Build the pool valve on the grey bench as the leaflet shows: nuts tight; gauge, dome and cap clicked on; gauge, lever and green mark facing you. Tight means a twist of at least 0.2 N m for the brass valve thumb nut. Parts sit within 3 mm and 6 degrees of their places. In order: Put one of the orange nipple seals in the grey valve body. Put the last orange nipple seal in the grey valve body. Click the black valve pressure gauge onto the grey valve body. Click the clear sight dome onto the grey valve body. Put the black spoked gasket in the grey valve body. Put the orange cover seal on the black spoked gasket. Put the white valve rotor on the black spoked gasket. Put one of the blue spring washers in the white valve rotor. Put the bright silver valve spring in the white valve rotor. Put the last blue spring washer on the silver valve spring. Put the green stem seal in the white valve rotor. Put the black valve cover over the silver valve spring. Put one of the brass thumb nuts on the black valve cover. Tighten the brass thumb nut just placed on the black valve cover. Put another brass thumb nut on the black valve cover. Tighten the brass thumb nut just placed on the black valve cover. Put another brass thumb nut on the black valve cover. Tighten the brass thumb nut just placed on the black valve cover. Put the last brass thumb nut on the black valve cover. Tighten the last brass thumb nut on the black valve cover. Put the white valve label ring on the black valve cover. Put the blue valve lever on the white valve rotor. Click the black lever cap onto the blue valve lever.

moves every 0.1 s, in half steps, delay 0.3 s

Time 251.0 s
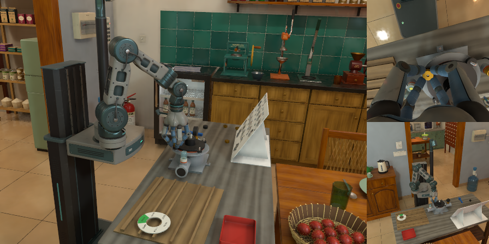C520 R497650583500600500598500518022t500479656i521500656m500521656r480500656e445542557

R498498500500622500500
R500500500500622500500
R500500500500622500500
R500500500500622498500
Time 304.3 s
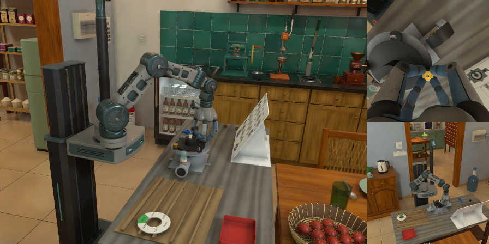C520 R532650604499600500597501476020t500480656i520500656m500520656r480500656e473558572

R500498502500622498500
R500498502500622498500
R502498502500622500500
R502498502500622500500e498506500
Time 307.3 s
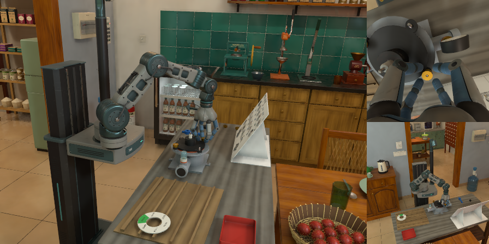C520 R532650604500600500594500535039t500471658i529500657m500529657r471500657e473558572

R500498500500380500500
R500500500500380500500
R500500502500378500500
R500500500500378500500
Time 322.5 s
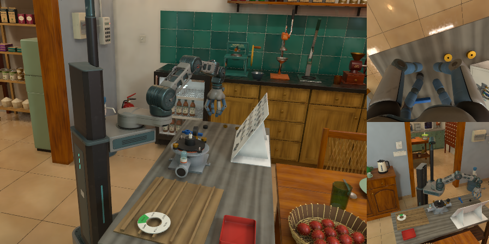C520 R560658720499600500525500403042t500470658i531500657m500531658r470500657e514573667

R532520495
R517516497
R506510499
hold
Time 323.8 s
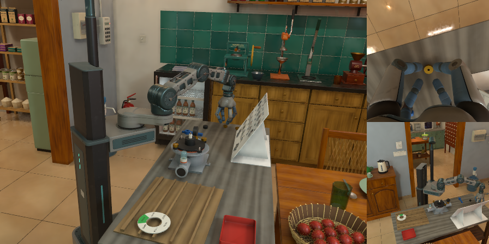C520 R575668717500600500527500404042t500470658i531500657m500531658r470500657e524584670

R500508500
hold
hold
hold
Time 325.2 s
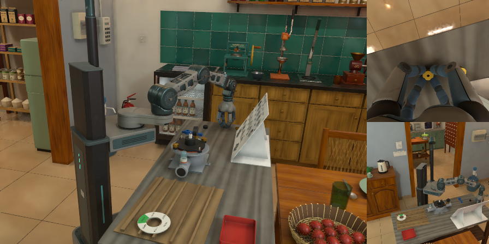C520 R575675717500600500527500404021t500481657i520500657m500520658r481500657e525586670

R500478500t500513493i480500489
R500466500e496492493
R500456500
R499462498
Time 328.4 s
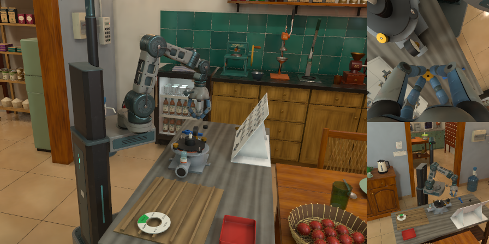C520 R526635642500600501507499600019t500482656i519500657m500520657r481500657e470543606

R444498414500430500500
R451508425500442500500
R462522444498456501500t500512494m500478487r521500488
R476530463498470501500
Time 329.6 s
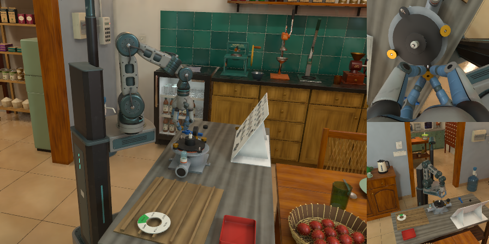C520 R504639610500600500420500559019t500481657i519500657m500519657r481500657e443541593

R498504501
R498510504
R498520504
R501528502
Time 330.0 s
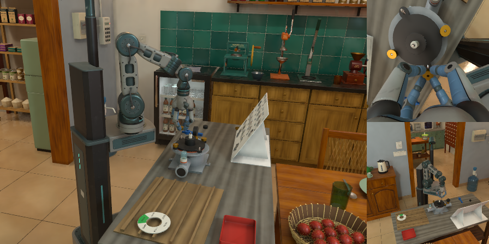C520 R505639610500600500420500559020t500481657i520500657m500519657r481500657e443541593

R500526500
R500522500t500510495i484500491m500482490r516500491
R500516500t500509496i486500493m500485492r514500493
R500510500
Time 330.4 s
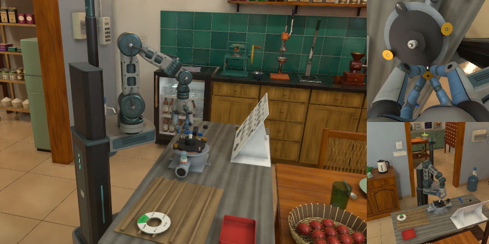C520 R504644610500600500420500559020t500481657i520500657m500519657r481500657e445541594

R500508500
R500506500m500484492
hold
hold
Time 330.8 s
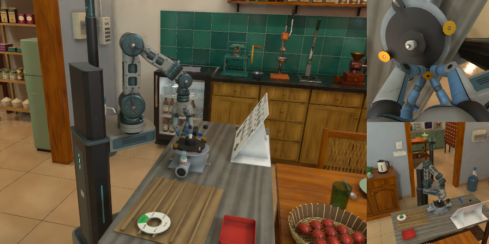C520 R504647610500600500420500559020t500481657i520500657m500520657r481500657e447541595

hold
R500504500502464499500t500507497i487500494m500486493r513500494
R500510500502428499500i488500494m500487493r512500494
R500512500500414500500
R500510500500426500500i487500494m500485493
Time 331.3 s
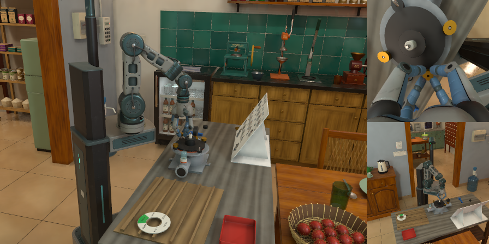C520 R504647610500600500420500559020t500481657i520500657m500520657r481500657e448541595

R500506500500498500500t500508496i486500493m500484492r514500493
R500502500499576498500t500509496i485500493
R500502500500614500500i486500493
R500502500500622500500t500508496
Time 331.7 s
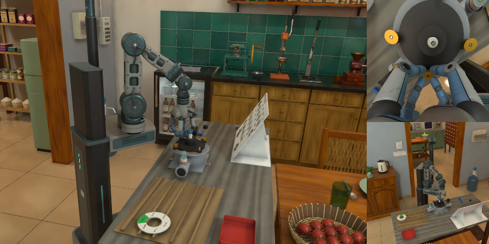C520 R504649610500600500400500510020t500481657i520500657m500520657r481500657e449541595

R498502501500624500500e499504505
R498502501500626500500
R498502501500626500500
R500502500501624502500
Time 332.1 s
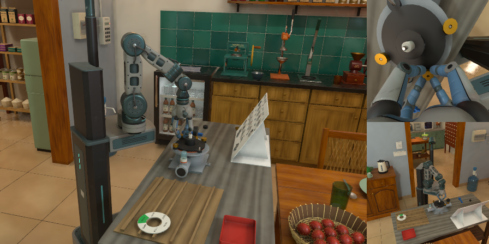C520 R504649610500600500428500570020t500481657i520500657m500520657r481500657e449541595

R500500500500624500500i487500494m501485493
R500502500500624500500
R501502502500622500500e497504507
R501500502502622499500
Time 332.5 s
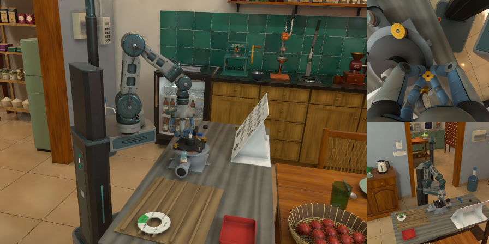C520 R504650610500600500499500600020t500481657i520500657m500520657r481500657e448541595

R500500500502622499500
R501502502501622502500
R501500502500622500500
R501500502500622500500
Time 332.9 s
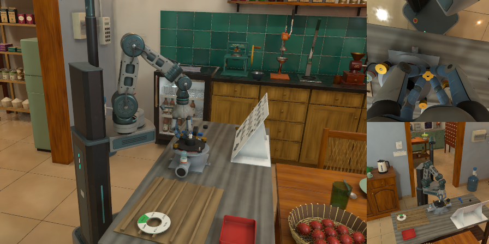C520 R504649610501600499584500553020t500481657i520500657m500520657r481500657e448541596

R500500500502622499500e494504506
R500500500502622499500
R500500500499622498500
R503500501500620500500
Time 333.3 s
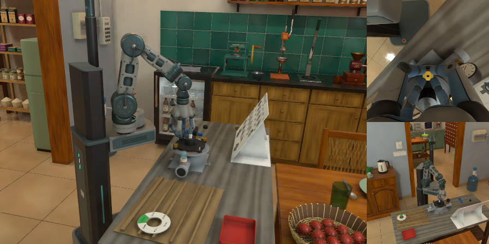C520 R504650610500600499595500467020t500481657i520500657m500520657r481500657e448542596

R500500500500622500500
R500500500502622499500
R500500500502622499500
R500500500500500500500
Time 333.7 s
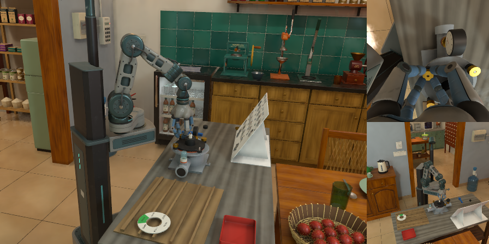C520 R504650610500600499534500406020t500481657i520500657m500520657r481500657e447542597

hold
hold
hold
hold
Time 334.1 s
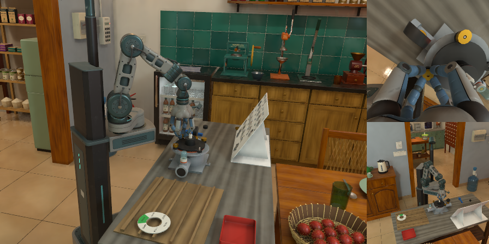C520 R504650610500600500477500403020t500481657i520500657m500520657r481500657e447542597

Rt500508497i487499494m501486493r513499494
R500500500500498500500t500504499i494500497m500493497r506500497
R500500500500488500500t500499500i501500500m500501500r499500500
R500500500500448500500t500498500i503500500m500502500r498500500
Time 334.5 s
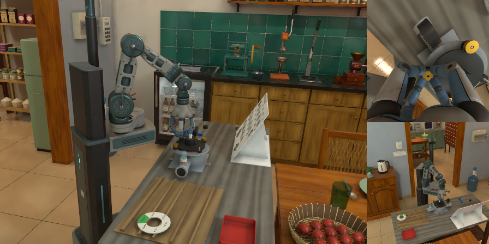C520 R504650610500600500490500401020t500481657i520500657m500520657r481500657e447542597

R500500500500404500500t500496500i504500500m500504500r496500500
R500500500500382500500t500492500i508500500m500507500r492500500
R500500500500378500500t500491500m500508500r491500500
R500500500500380500500t500494500i505500500m500506500r494500500
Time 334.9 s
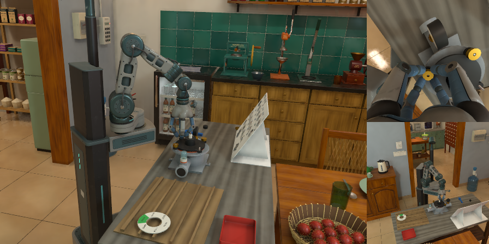C520 R504650610500600500516500401024t500479657i522500657m500522657r479500657e448542597

R500500500500380500500t500498500m500502500e499502503
R500500500498378501500
R498500501498378501500
R501502502500380500500
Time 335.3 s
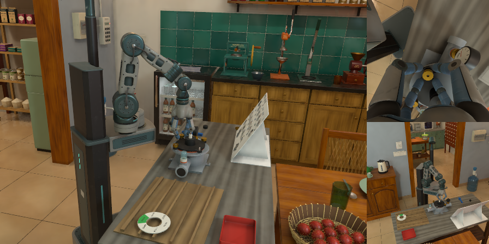C520 R504649610500600500587500450040t500470657i529500657m500529657r471500657e448541596

R502500499500380500500
R500500500500378500500
R500500500500378500500
R500500500500380500500
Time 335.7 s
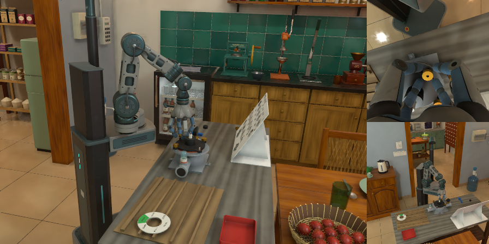C520 R504650610500600500593500536039t500471657i529500657m500529657r471500657e448541596

R500498500500380500500
R500500500498378501500
R500500500499378498500
R500500500499380498500
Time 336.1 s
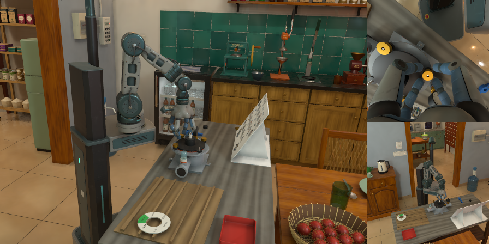C520 R504650610500600501531499595039t500471657i529500657m500529657r471500657e449541595

R498500501500380500500
R501500502500378500500
R500500500500378500500
R500500500499380498500
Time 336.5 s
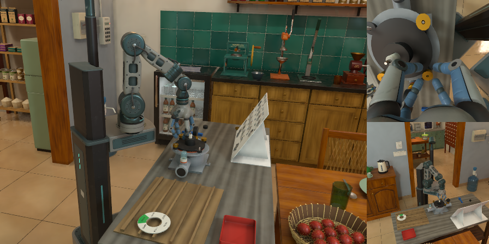C520 R504650610500600500445500584039t500471657i529500657m500529657r471500657e449540595

R500500500499388498500
R500500500500422500500
R500500500500466500500
hold
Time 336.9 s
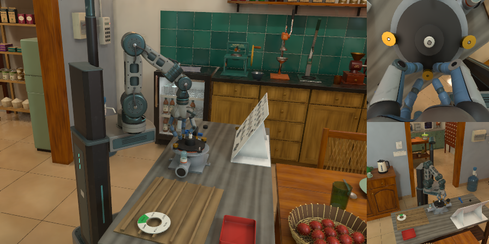C520 R504650610500600500401500510039t500471657i529500657m500529657r471500657e449540595

hold
hold
hold
hold
hold
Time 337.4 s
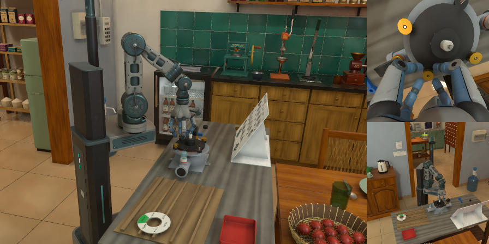C520 R504650611500600500401500485039t500471657i529500657m500529657r471500657e449540595

Rt500507500i494500500m500493500r506500500
Rt500511500i489500500m500489500r511500500
Rt500511500i489500500m500489500r511500500
R500500500498508501500t500502499i497500499m500497499r503500499
R500500500500550500500t500504497i493500496m500493496r506500496
R500500500500596500500t500507495i489500493m500488493r510500494
R498500501500618500500t500506497i491500496m500490495r509500496
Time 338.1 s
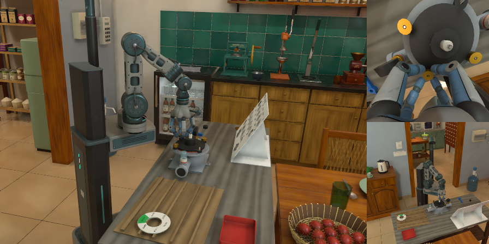C520 R504650610500600500401500486023t500479658i522500657m500521658r479500657e449540595

R498498501500622500500t500506497i491500496m500489495r509500496e496504505
R500498500500622500500t500507497i489500495m500488494r510500495
R500498500501622502500t500508497r512500495
R498498501500622500500r511500495
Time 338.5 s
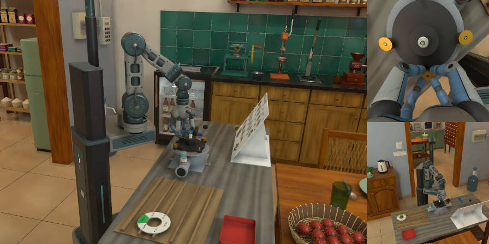C520 R504650610500600500409500542021t500480656i520500656m500520656r480500656e449540595

R498498501500622500500
R498498501500622500500e497502507
R498498501501622502500e498502508
R498498501501622502500e498502508
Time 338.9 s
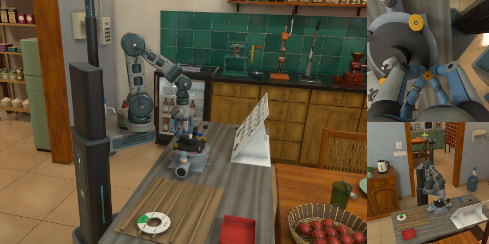C520 R504650610501600500476500597020t500480656i520500656m500519656r481500656e449541595

R498498501500622500500e497500507
R498498501500620500500e497500507
R498498501500620500500e496500509
R498498501500622500500e494502510
